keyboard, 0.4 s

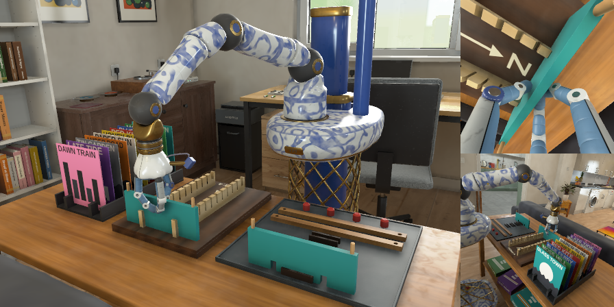R -194 414 903, 2 100 5, -54 5 -84, 9, tips 0 -17 147, 7 8 143, -7 8 143. Base. Camera 502, -1 30 95, 100 4 0

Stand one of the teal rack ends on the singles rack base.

> z8 thumb 0 -5 0 index 4 3 0 middle -5 3 0
